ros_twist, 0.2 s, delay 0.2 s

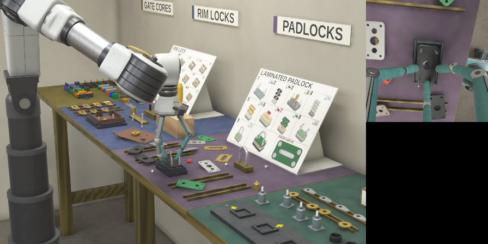R 418 -147 37, -1 0 -100, -95 32 1, 34, tips 0 -25 198, 21 14 198, -17 10 197. Base. Camera -130 -1791 628, 33 91 -26, 94 -34 -1

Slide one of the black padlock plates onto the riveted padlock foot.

twist: {linear: {x: -0.002, y: -0.001, z: 0.000}, angular: {x: 0.00, y: 0.00, z: 0.00}}
gripper: {position: 0.031}
thumb: {thumb_x: 0.000, thumb_y: -0.007, thumb_z: 0.003}
index: {index_x: 0.005, index_y: 0.003, index_z: 0.000}
middle: {middle_x: -0.004, middle_y: 0.008, middle_z: 0.001}
cmd_vel: {linear: {x: 0.000, y: 0.000}, angular: {z: 0.00}}
